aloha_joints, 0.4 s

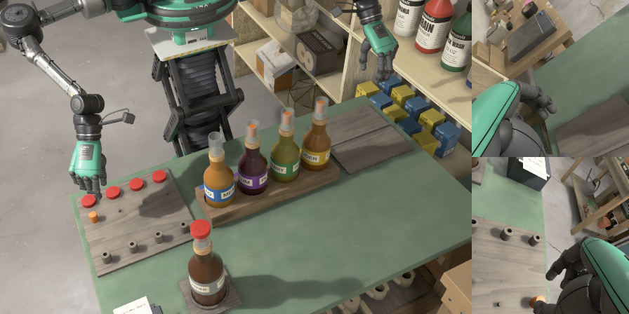R joints 83 83 -95 105 52 -56 63, 488 -450 128, -1 -1 -100, 89 -46 -1, 17, tips 15 24 125, 15 69 126, 6 43 74, -10 40 66, -21 39 60. L joints 99 76 -91 107 -109 64 -140, 521 342 257, 0 -1 -100, -100 -7 0, 53, tips 15 -13 124, 24 -80 126, 7 -81 125, -10 -40 66, -22 -40 59. Torso joints 341. Base. Camera 1367 -437 1043, -65 27 -71, 41 91 -3
[1.724, 1.323, -1.592, 1.871, -1.908, 1.123, -2.445, 0.55, 0.015, -0.013, 0.124, 0.024, -0.080, 0.126, 0.007, -0.081, 0.125, -0.010, -0.040, 0.066, -0.022, -0.040, 0.059, 1.454, 1.449, -1.660, 1.828, 0.906, -0.986, 1.098, 0.18, 0.015, 0.024, 0.125, 0.015, 0.069, 0.126, 0.006, 0.043, 0.074, -0.010, 0.040, 0.066, -0.021, 0.039, 0.060, 0.341, 0.000, 0.000, 0.000]

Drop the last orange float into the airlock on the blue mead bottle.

[1.724, 1.324, -1.592, 1.871, -1.908, 1.123, -2.445, 0.55, 0.015, -0.013, 0.124, 0.024, -0.081, 0.126, 0.007, -0.081, 0.125, -0.010, -0.040, 0.066, -0.022, -0.040, 0.059, 1.363, 1.459, -1.698, 1.730, 0.844, -0.857, 1.166, 0.18, 0.015, 0.024, 0.125, 0.015, 0.070, 0.126, 0.006, 0.043, 0.074, -0.010, 0.040, 0.066, -0.021, 0.040, 0.059, 0.342, 0.000, 0.000, 0.000]
